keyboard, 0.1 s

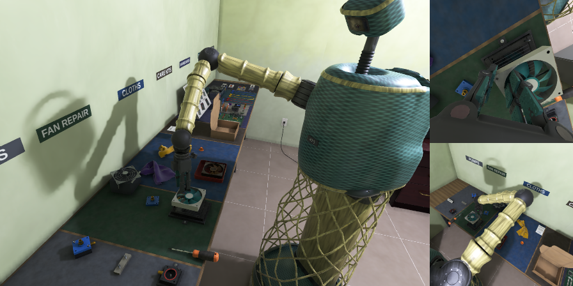R -105 728 909, 4 100 -7, 51 -7 -86, 28. Base. Camera 858, 3 48 88, 100 -6 0

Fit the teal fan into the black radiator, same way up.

> d1 f5 w6 x28
